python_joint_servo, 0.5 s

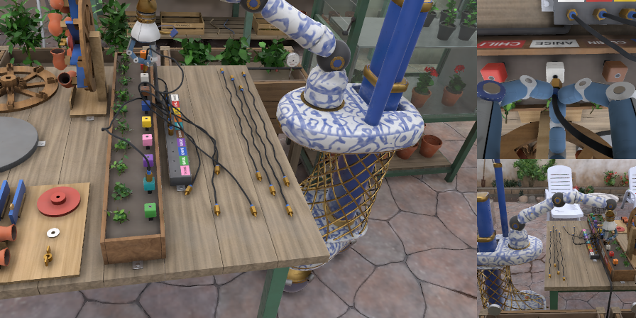R joints 8 52 -13 46 13 79 -76, 674 -131 151, 7 3 -100, 53 85 6, 6, tips 0 -13 134, 8 6 130, -8 6 130. Torso joints 492. Base. Camera 705 1171 805, -23 -74 -63, -97 22 9
arm.servo_j([0.140, 0.913, -0.219, 0.807, 0.221, 1.379, -1.319])
arm.gripper.move(0.006)
arm.move_thumb(0.000, -0.013, 0.134)
arm.move_index(0.008, 0.006, 0.130)
arm.move_middle(-0.008, 0.006, 0.130)
torso.move(0.492)
base.move(0.000, 0.000, 0.000)

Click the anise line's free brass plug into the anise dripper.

arm.servo_j([0.165, 0.923, -0.202, 0.795, 0.245, 1.389, -1.334])
arm.gripper.move(0.000)
arm.move_thumb(0.000, -0.003, 0.127)
arm.move_index(0.001, 0.000, 0.125)
arm.move_middle(-0.001, 0.001, 0.124)
